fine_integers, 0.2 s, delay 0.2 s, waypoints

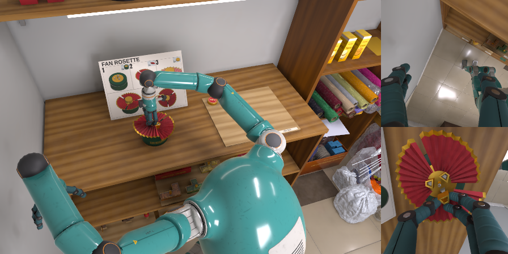R 574 11 129, -4 8 -100, -98 20 6, 8, tips 0 -15 145, 12 15 147, -12 5 145. L 362 503 237, 0 0 -100, 0 -100 0, 126, tips 0 75 145, 12 -74 147, -12 -74 147. Base. Camera -184 494 1089, 47 -47 -74, -67 -74 5
57351,1095,12888,-19738,24148,1372,770,0,-1501,14532,1152,1496,14686,-1151,462,14492,36240,50346,23699,-31414,-1,0,12610,0,7514,14544,1152,-7409,14653,-1152,-7409,14653,0,0,0

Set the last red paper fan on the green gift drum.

57325,1079,12879,-19721,24159,1382,0,0,-1078,14416,1151,936,14497,-1151,518,14515,36246,50338,23706,-31413,0,-4,12610,0,7514,14544,1152,-7410,14652,-1151,-7410,14652,-31,-21,-3
